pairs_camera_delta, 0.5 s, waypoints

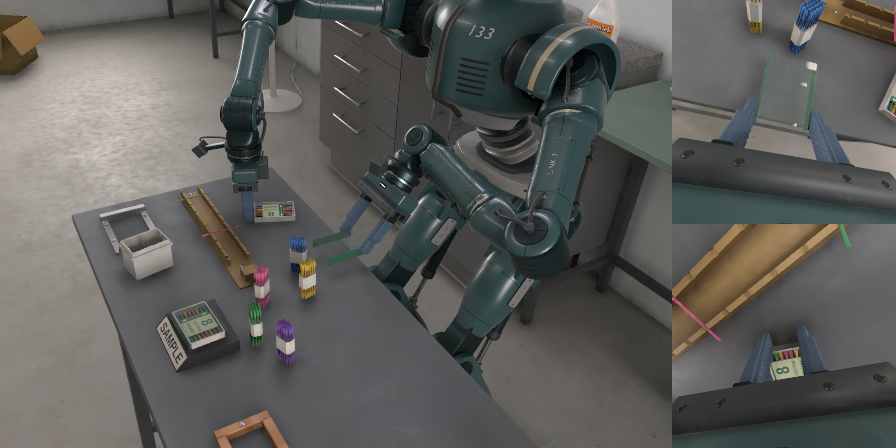R -177 -29 1319, -1 83 56, -12 -56 82, 30. L 37 23 1207, -58 80 16, -51 -51 70, 60. Base. Camera 734, 3 -83 -56

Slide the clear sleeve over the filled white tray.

R: position x=+1 y=+0 z=+0 rotation rx=-0.1 ry=+0.1 rz=-0.1 | L: position x=-35 y=-68 z=+99 rotation rx=-0.4 ry=+15.8 rz=+10.5 grip=-2 | base forward=+0 left=+1 turn_left=+0.0
